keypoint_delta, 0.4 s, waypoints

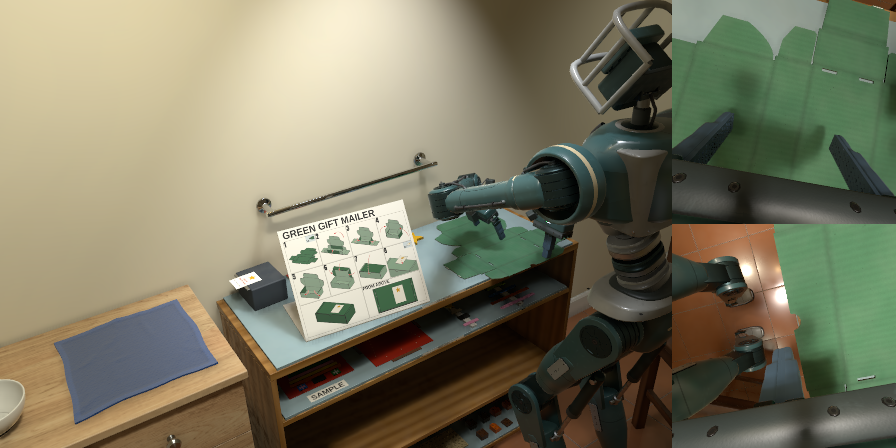R 577 952 1564, -13 99 -7, -49 0 87, 0. L 438 944 1729, 39 89 23, 49 1 -87, 110. Base. Camera 1765, -3 46 89, 100 7 0

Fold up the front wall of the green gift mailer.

R501528498500500499500500499 L479545486541469521543470522 B500500500
